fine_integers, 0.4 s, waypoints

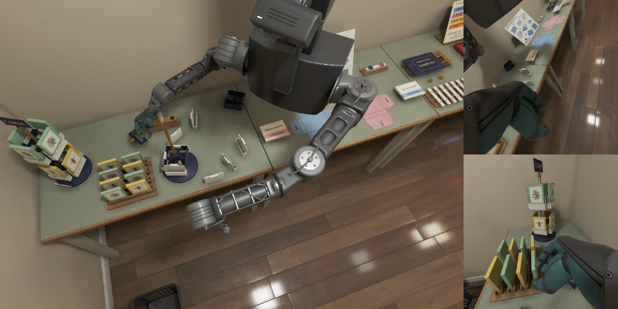R 358 -538 210, 53 28 -80, 38 -92 -7, 19, tips 15 30 124, 24 64 125, 6 64 126, -10 40 66. L 586 -31 309, 27 3 -96, 96 9 27, 23, tips 15 -28 125, 24 -66 126, 6 -66 125, -10 -40 66. Base. Camera 792 148 1311, -42 -22 -88, -44 90 -1
35799,-53753,21014,-27641,-5174,-9025,1929,1516,2961,12447,2400,6363,12516,601,6416,12565,-977,4038,6642,58625,-3062,30909,19804,21742,3079,2302,1479,-2772,12451,2385,-6574,12579,632,-6574,12511,-990,-4033,6561,0,0,0

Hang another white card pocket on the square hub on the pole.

35766,-53752,15401,-27642,-5173,-9020,1935,1507,2899,12397,2404,6369,12514,598,6411,12567,-975,4038,6652,58613,-3057,25359,19796,21739,3080,2288,1496,-2779,12453,2387,-6567,12581,632,-6615,12513,-990,-4033,6571,-1,9,-4
